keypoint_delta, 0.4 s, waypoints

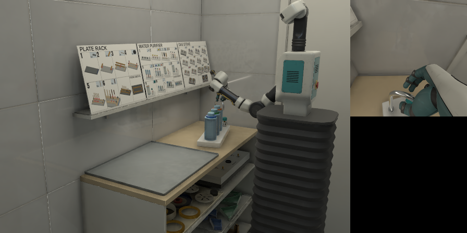R 301 422 2225, -30 86 40, 80 0 60, 28, tips 15 26 124, 24 68 125, 6 68 125, -10 40 66, -21 39 60. Base. Camera 654, 0 24 97, 100 0 0

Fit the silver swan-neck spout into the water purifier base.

R498506504504500501497500496t500503500i500498500m500498500r500500499l500500500 B500500500
